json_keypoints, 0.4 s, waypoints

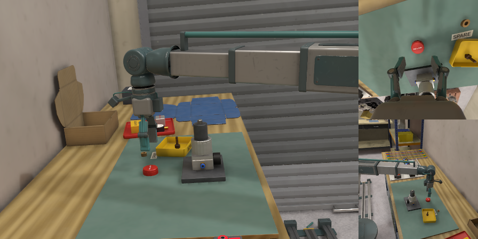R 724 -292 103, 0 0 -100, -17 -98 0, 62. Camera 557 742 447, 7 -96 -26, -100 -5 -8
{"arm": {"points": [724.7, -291.9, 223.1, 731.6, -251.4, 103.2, 717.3, -331.8, 103.0]}}

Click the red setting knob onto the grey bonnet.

{"arm": {"points": [729.9, -291.1, 149.3, 736.3, -250.5, 29.4, 722.8, -331.0, 29.2]}}
